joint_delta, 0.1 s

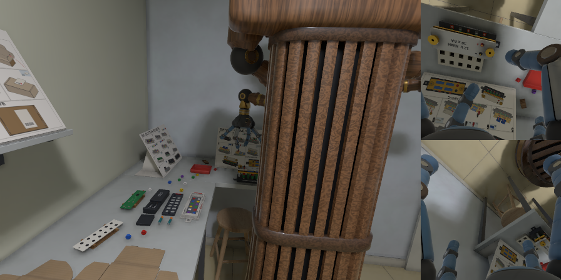R joints 81 88 -106 140 76 -81 -30, 428 -350 287, 0 0 -100, 0 100 0, 195, tips 0 -110 179, 109 0 179, 0 109 179, -109 0 179. L joints -75 64 103 135 -62 -99 -95, 456 206 232, 0 0 -100, -83 55 0, 70, tips 0 45 179, 145 0 158, 0 -44 178, -146 0 158. Torso joints 494. Base. Camera -856 294 553, 97 7 -23, 9 -100 4

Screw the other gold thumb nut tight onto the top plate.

done
